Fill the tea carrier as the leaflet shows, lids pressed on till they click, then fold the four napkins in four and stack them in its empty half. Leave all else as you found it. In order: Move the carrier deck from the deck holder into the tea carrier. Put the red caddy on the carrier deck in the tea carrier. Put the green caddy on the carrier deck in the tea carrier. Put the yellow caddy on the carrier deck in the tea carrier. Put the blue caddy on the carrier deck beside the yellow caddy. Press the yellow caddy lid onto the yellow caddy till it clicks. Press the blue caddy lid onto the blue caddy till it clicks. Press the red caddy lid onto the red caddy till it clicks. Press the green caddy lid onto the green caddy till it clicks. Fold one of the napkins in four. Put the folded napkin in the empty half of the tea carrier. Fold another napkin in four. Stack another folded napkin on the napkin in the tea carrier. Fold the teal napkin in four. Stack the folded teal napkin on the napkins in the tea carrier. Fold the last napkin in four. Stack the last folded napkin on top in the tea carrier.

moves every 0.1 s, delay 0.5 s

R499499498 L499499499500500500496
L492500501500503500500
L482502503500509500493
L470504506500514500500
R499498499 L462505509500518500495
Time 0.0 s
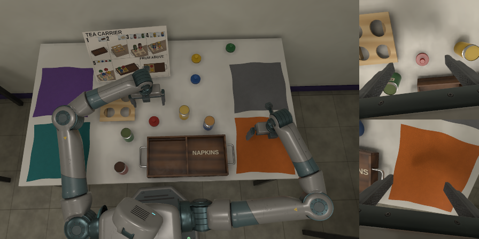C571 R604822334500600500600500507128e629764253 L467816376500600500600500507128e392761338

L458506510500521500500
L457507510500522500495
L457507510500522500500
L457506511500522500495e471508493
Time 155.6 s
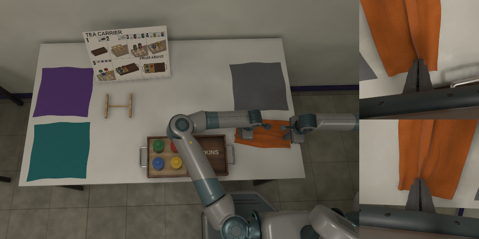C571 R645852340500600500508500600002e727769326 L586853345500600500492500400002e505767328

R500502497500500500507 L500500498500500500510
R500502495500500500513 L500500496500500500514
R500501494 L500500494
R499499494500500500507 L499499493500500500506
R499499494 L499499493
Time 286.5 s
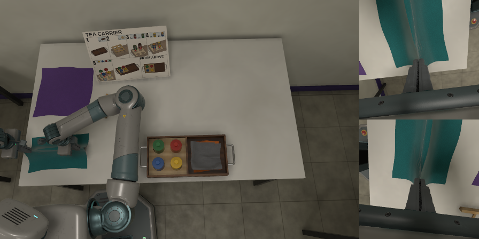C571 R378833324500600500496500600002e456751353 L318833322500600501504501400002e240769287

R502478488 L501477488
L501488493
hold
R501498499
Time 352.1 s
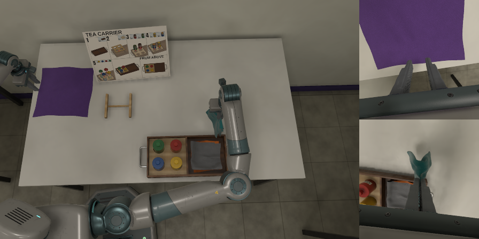C571 R555806354500600500600500503003e554755270 L313836411500600500500500400033e287764329

R536501464e502511481 Le505501502
R532502464
R530502464
R528502463
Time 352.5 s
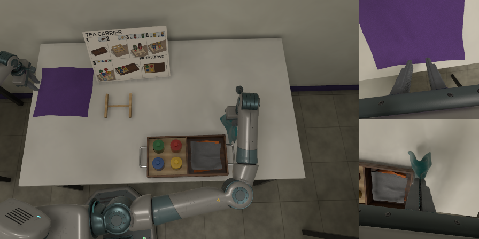C571 R571806345500600500600500503003e556757263 L313836411500600500500500400033e287764329

R527501464
R523501468
R519501474
R512500482
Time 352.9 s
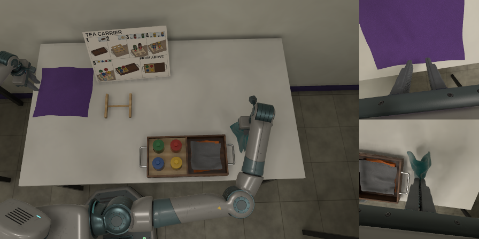C571 R584807334500600500600500502003e557761255 L313837411500600500500500400033e287764329

hold
hold
hold
hold
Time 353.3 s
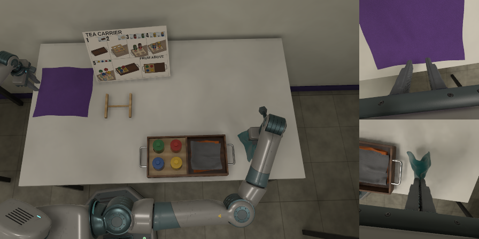C571 R592808323500600500600500503003e557763248 L313836411500600500500500400033e287764329

hold
hold
R498498498e500503505
R497498498
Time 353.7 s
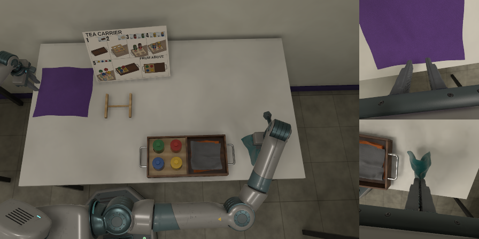C571 R596808319500600500600500503003e557764246 L313836411500600500500500400033e287764329

hold
hold
hold
hold
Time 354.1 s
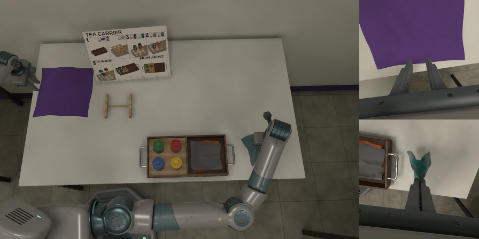C571 R596808319500600500600500502003e557764246 L313836411500600500500500400033e287764329

hold
hold
hold
hold
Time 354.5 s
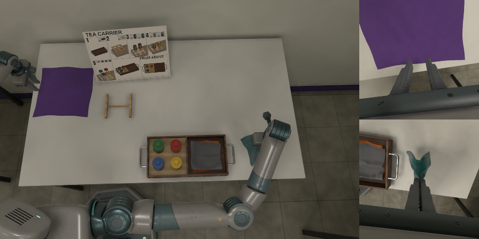C571 R595808319500600500600500502003e557765246 L313836411500600500500500400033e287764329

hold
hold
hold
R490502499
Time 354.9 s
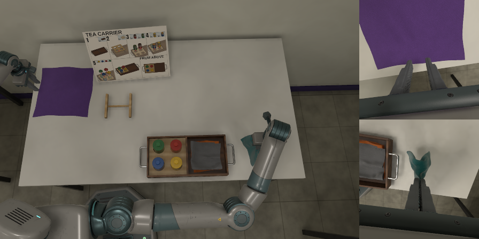C571 R595808319500600500600500502003e557765246 L313836411500600500500500400033e287764329

R481505498
R472508498
R468509498e500500487
R465510498
R465510497
R464510498
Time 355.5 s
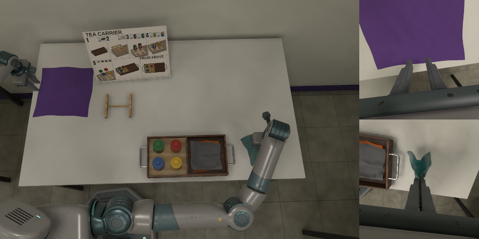C571 R594808319500600500600500502003e557766246 L313836411500600500500500400033e287764329

R465510497
R465511497
R465511498500500501500
R465510498
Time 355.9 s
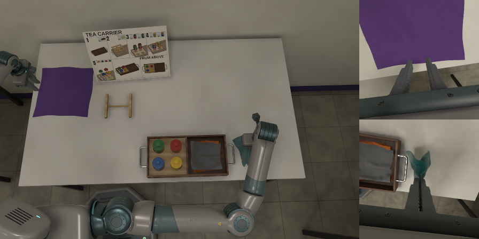C571 R584812318501600500600499502003e557767241 L313836411500600500500500400033e287764329

R465510498e499506495
R465510498
R465510498
R465511498500500500500
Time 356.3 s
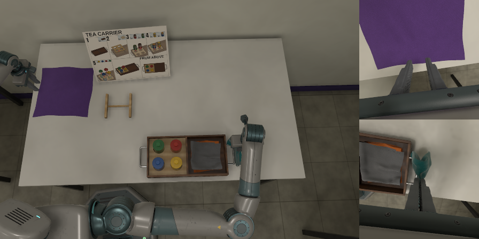C571 R573816318501600500600499502003e556768237 L313836411500600500500500400033e287764330

R466512497
R467514497500500499500
R468515498500500498500
R469516498500500497500e500502504
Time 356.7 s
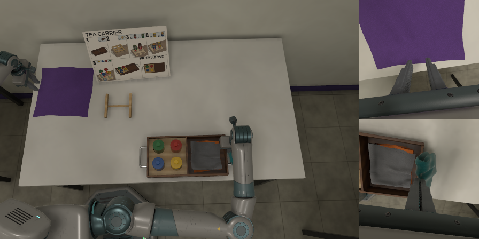C571 R562819318501600500600499502003e556769235 L313836411500600500500500400033e287764330

R469516498501500496500
R470517498501500496500
R472517498501500496500
R475517498500500495500
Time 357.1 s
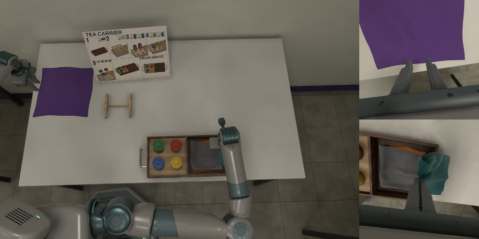C571 R552824318502600500600498502003e556769233 L313836411500600500500500400033e287764330

R477516498500500494500
R478516498500500494500
R479515498501500494500
R480515498501500493500
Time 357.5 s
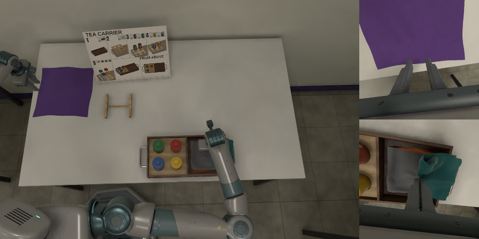C571 R542830317506600500600494502003e556770234 L313836411500600500500500400033e287764330

R480515499501500493500
R481516499500500492500
R482517499500500491500
R483516498500500491500
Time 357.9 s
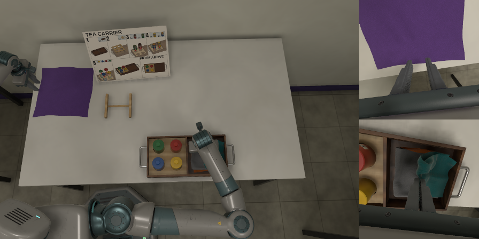C571 R535835317513599500599487502003e556768237 L313837411500600500500500400033e287764330

R485515498501500491500
R490510498
hold
R498501499500500499500
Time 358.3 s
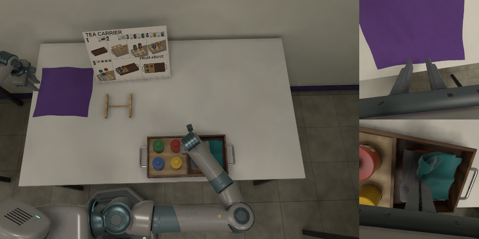C571 R529841317522598500598478502003e557766242 L313836411500600500500500400033e287764330

R499499499
hold
hold
R501498499500500500508
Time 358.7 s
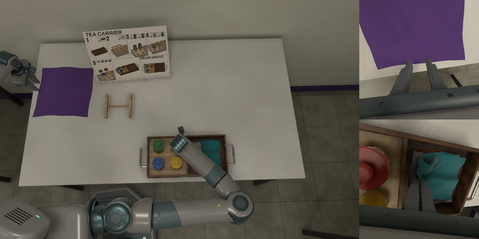C571 R525846317530595501595470502003e557763251 L313837411500600500500500400033e287764330

R502498499500500500519
R504497499
R504497499
hold
hold
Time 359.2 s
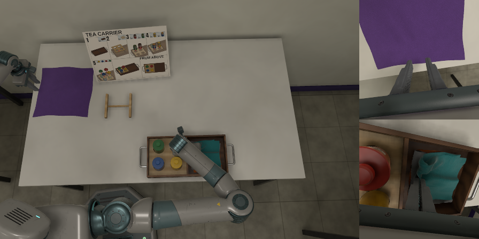C571 R525846317531595501595469502003e557763252 L313836411500600500500500400033e287764330

hold
hold
R498494499
R497489499
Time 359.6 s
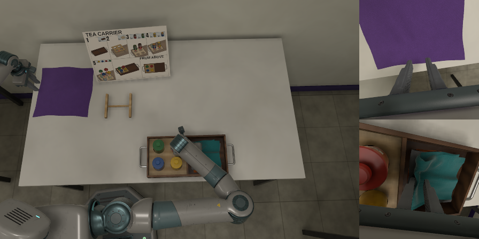C571 R526846317531595501595469502022e557763251 L313836411500600500500500400033e287764330

R495485499e499503503
R494482499
R494478499500500503500
R495474500500500506503
R495469500500500510500
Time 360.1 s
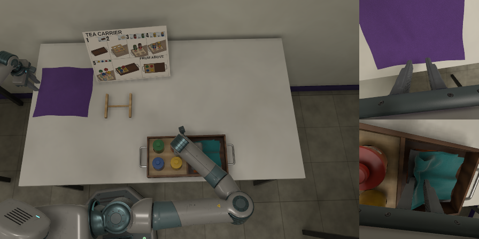C571 R526845317531595500595469502022e557763251 L313836411500600500500500400033e287764330

R496466501500500513500
R496464501500500515500
R496463502499500516500
R496464502499500515500
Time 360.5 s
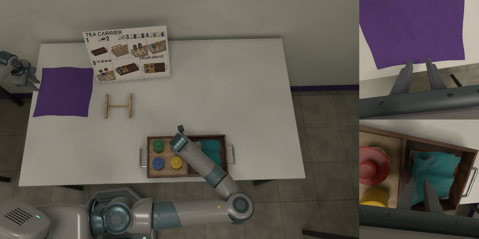C571 R525840317530595501595470502022e557764250 L313837411500600500500500400033e287764330

R496468501499500514500e500507495
R497477500500500510500e499505499
hold
hold
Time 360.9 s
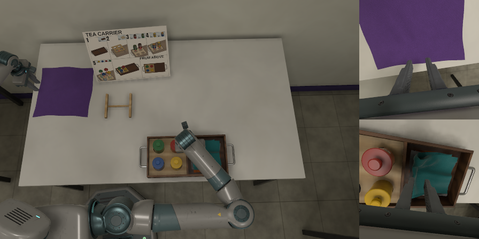C571 R524830317517598501598483502025e557766245 L313836411500600500500500400033e287764330

hold
hold
R488499506500497500500
R475499513500493500503
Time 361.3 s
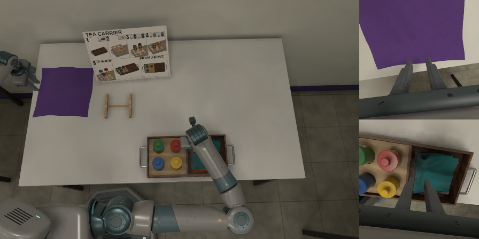C571 R523820318502600500600498502025e557768242 L313836411500600500500500400033e287764330

R459498523500488500500
R448498529500485500504
R441497533500483500500
R438498534500483500500
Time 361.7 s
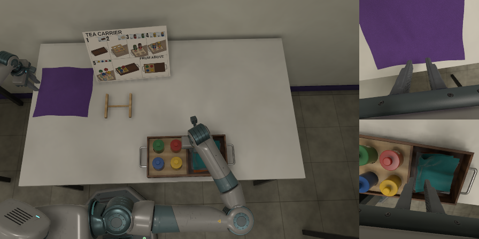C571 R523819318500600500600500502025e557768242 L313836411500600500500500400033e287764330

R437498534501482500500
R436498535501482500500
R436498535501482501500
R436499535500482501503e467473574
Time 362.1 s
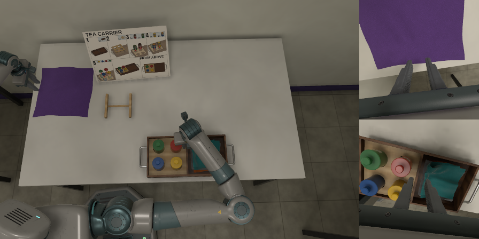C571 R513819325500600500599500512029e557763253 L313836411500600500500500400033e287764330

R436500535500482501500e464477571
R437500536501482500500e459478569
R437501535501482501500e455483566
R437503535501482501500
